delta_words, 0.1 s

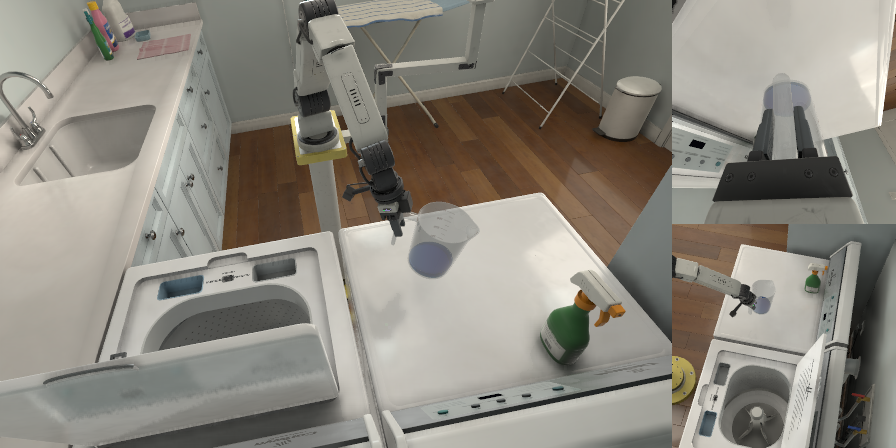R 81 625 611, 23 97 -7, 29 0 96, 22. Camera 773, -7 70 71, 100 10 0

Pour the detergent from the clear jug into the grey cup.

R left 57 up 6 away 4 tipaway 1 ccw 2 tipleft 2 close 22
